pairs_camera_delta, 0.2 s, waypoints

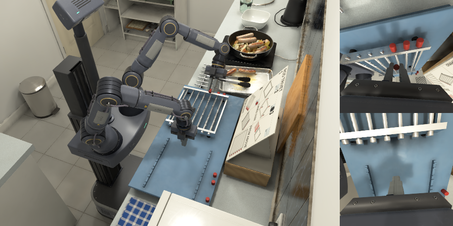R 67 141 1308, 4 69 72, 93 24 -29, 0. L 225 -128 1520, -25 96 11, 80 26 -54, 15. Base. Camera 1164, -5 -69 -73

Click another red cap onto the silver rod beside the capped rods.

R: position x=+12 y=-31 z=+44 rotation rx=+0.2 ry=+0.0 rz=-0.1 | L: position x=-1 y=-23 z=+28 rotation rx=-3.8 ry=-8.9 rz=+1.0 grip=-15 | base forward=+0 left=+0 turn_left=+0.0
